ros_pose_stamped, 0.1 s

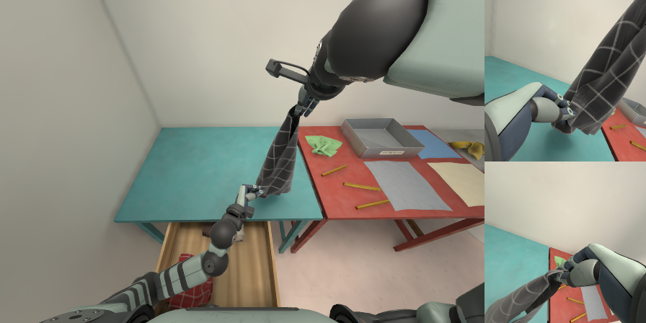R 500 -141 1286, 24 14 -96, 86 -49 14, 0, tips 12 33 105, 16 43 106, 3 37 105, -11 38 102. L 434 -68 1015, 39 -87 -30, -91 -41 -2, 0, tips 13 -35 106, 18 -43 106, 3 -40 106, -11 -38 102. Base. Head 0 48. Camera 133 0 1502, 67 0 -75, 0 -100 0
right_pose: {position: {x: 0.5005, y: -0.1411, z: 1.2857}, orientation: {x: 0.851, y: 0.507, z: 0.140, w: 0.001}}
right_gripper: {position: 0.0000}
right_thumb: {thumb_x: 0.0121, thumb_y: 0.0328, thumb_z: 0.1054}
right_index: {index_x: 0.0160, index_y: 0.0425, index_z: 0.1055}
right_middle: {middle_x: 0.0028, middle_y: 0.0372, middle_z: 0.1049}
right_ring: {ring_x: -0.0108, ring_y: 0.0384, ring_z: 0.1017}
left_pose: {position: {x: 0.4337, y: -0.0679, z: 1.0145}, orientation: {x: 0.674, y: -0.444, z: 0.498, w: 0.316}}
left_gripper: {position: 0.0000}
left_thumb: {thumb_x: 0.0129, thumb_y: -0.0354, thumb_z: 0.1055}
left_index: {index_x: 0.0181, index_y: -0.0428, index_z: 0.1057}
left_middle: {middle_x: 0.0031, middle_y: -0.0397, middle_z: 0.1063}
left_ring: {ring_x: -0.0105, ring_y: -0.0377, ring_z: 0.1024}
base: {forward: 0.0000, left: 0.0000, turn_left: 0.000}
head: {pan: 0.000, tilt: 0.838}

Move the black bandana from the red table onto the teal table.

right_pose: {position: {x: 0.4984, y: -0.1408, z: 1.2820}, orientation: {x: 0.877, y: 0.461, z: 0.130, w: -0.028}}
right_thumb: {thumb_x: 0.0143, thumb_y: 0.0538, thumb_z: 0.0969}
right_index: {index_x: 0.0164, index_y: 0.0289, index_z: 0.0998}
right_middle: {middle_x: 0.0040, middle_y: 0.0330, middle_z: 0.1025}
right_ring: {ring_x: -0.0108, ring_y: 0.0387, ring_z: 0.1021}
left_pose: {position: {x: 0.4249, y: -0.0410, z: 1.0241}, orientation: {x: 0.666, y: -0.488, z: 0.462, w: 0.323}}
left_thumb: {thumb_x: 0.0148, thumb_y: -0.0568, thumb_z: 0.0970}
left_index: {index_x: 0.0161, index_y: -0.0282, index_z: 0.0998}
left_middle: {middle_x: 0.0040, middle_y: -0.0329, middle_z: 0.1027}
left_ring: {ring_x: -0.0105, ring_y: -0.0383, ring_z: 0.1024}
